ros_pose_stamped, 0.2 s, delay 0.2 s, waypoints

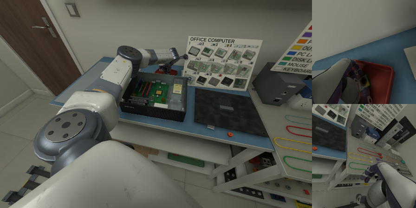R 422 -269 186, 0 0 -100, 100 0 0, 37, tips 15 20 124, 24 73 125, 6 73 125, -10 40 66, -22 39 60. L 702 544 1, 0 0 -100, -45 -89 0, 20, tips 17 -22 107, 17 -70 108, 6 -45 62, -10 -43 56, -22 -41 51. Base. Head 45 48. Camera 105 56 509, 47 48 -74, 71 -70 0
right_pose: {position: {x: 0.4216, y: -0.2692, z: 0.1863}, orientation: {x: -0.707, y: -0.707, z: 0.001, w: 0.001}}
right_gripper: {position: 0.0374}
right_thumb: {thumb_x: 0.0145, thumb_y: 0.0204, thumb_z: 0.1240}
right_index: {index_x: 0.0239, index_y: 0.0726, index_z: 0.1252}
right_middle: {middle_x: 0.0064, middle_y: 0.0729, middle_z: 0.1251}
right_ring: {ring_x: -0.0099, ring_y: 0.0400, ring_z: 0.0660}
right_little: {little_x: -0.0216, little_y: 0.0390, little_z: 0.0596}
left_pose: {position: {x: 0.7017, y: 0.5440, z: 0.0009}, orientation: {x: -0.973, y: 0.231, z: 0.000, w: 0.001}}
left_gripper: {position: 0.0199}
left_thumb: {thumb_x: 0.0169, thumb_y: -0.0224, thumb_z: 0.1070}
left_index: {index_x: 0.0171, index_y: -0.0700, index_z: 0.1083}
left_middle: {middle_x: 0.0062, middle_y: -0.0447, middle_z: 0.0624}
left_ring: {ring_x: -0.0100, ring_y: -0.0430, ring_z: 0.0560}
left_little: {little_x: -0.0216, little_y: -0.0413, little_z: 0.0511}
base: {forward: 0.0000, left: 0.0000, turn_left: 0.000}
head: {pan: 0.789, tilt: 0.837}

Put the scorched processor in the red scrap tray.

right_pose: {position: {x: 0.4206, y: -0.2700, z: 0.1863}, orientation: {x: -0.703, y: -0.711, z: 0.001, w: -0.002}}
right_thumb: {thumb_x: 0.0146, thumb_y: 0.0203, thumb_z: 0.1240}
right_index: {index_x: 0.0237, index_y: 0.0728, index_z: 0.1250}
right_middle: {middle_x: 0.0064, middle_y: 0.0731, middle_z: 0.1252}
right_ring: {ring_x: -0.0100, ring_y: 0.0402, ring_z: 0.0655}
right_little: {little_x: -0.0213, little_y: 0.0391, little_z: 0.0593}
left_pose: {position: {x: 0.7017, y: 0.5442, z: 0.0009}, orientation: {x: -0.973, y: 0.231, z: -0.003, w: -0.002}}
left_gripper: {position: 0.0256}
left_thumb: {thumb_x: 0.0159, thumb_y: -0.0184, thumb_z: 0.1070}
left_index: {index_x: 0.0162, index_y: -0.0740, index_z: 0.1084}
left_middle: {middle_x: 0.0061, middle_y: -0.0443, middle_z: 0.0631}
left_ring: {ring_x: -0.0103, ring_y: -0.0424, ring_z: 0.0561}
left_little: {little_x: -0.0213, little_y: -0.0413, little_z: 0.0511}
base: {forward: -0.0002, left: 0.0001, turn_left: 0.000}
head: {pan: 0.787, tilt: 0.837}
